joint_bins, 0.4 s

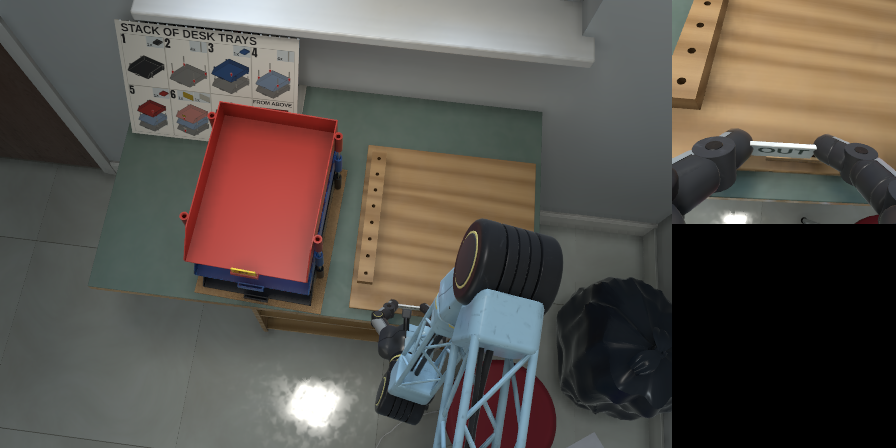R joints 2 79 10 124 5 -73 75, 626 65 68, 76 1 -65, 8 -99 8, 44, tips 0 -35 175, 30 105 172, 0 32 178, -30 101 174. Torso joints 752. Camera 283 157 1522, 33 7 -94, 21 -98 0

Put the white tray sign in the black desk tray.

105 148 151 131 158 82 122 49 128 128 128 128 128 128 128 128 128 128 127 128 128
